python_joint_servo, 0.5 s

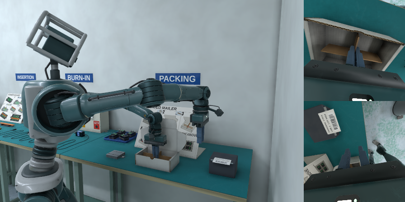R joints 103 25 -110 54 -72 85 -105, 612 -230 190, 1 0 -100, -75 -66 0, 24. L joints 84 9 -102 75 -93 75 -71, 490 -4 43, 1 -2 -100, -67 74 -2, 2. Torso joints 437. Base. Camera 67 -1016 493, 37 92 -14, 93 -37 -1
right.servo_j([1.791, 0.437, -1.928, 0.938, -1.256, 1.478, -1.839])
right.gripper.move(0.024)
left.servo_j([1.459, 0.161, -1.775, 1.317, -1.632, 1.309, -1.234])
left.gripper.move(0.002)
torso.move(0.437)
base.move(0.000, 0.000, 0.000)

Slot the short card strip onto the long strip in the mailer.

right.servo_j([1.792, 0.437, -1.928, 0.940, -1.256, 1.478, -1.838])
left.servo_j([1.455, 0.161, -1.777, 1.317, -1.635, 1.304, -1.233])
left.gripper.move(0.015)
